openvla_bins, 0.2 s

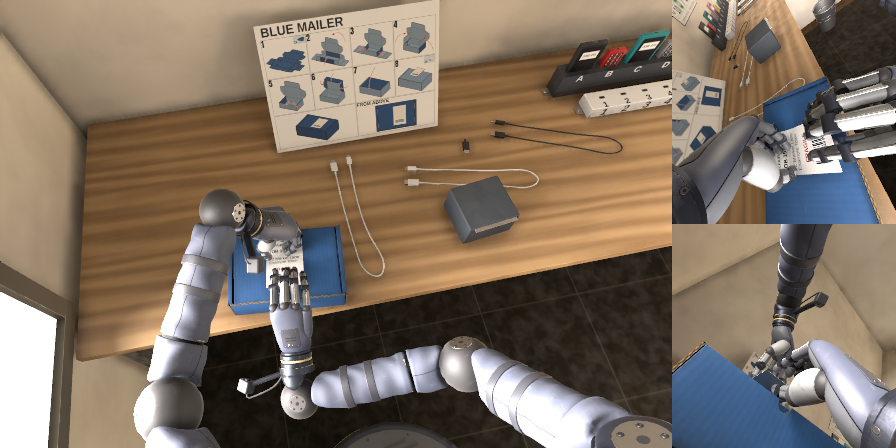R -104 114 925, -6 -75 66, -11 -65 -75, 19, tips 17 34 126, 28 67 129, 3 71 126, -12 74 122, -28 77 109. L -119 58 962, -16 51 84, -89 30 -35, 25, tips 15 -27 124, 21 -66 125, 4 -68 125, -13 -68 122, -27 -70 110. Base. Camera 1777, -1 -45 -89

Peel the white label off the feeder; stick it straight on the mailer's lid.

128 131 126 128 128 128 42 128 128 128 128 130 128 128 128 128 128 128 128 128 128 128 128 128 128 128 128 128 103 128 128 128 127 127 128 128 128 128 128 128 128 128 128 128 128 128 128
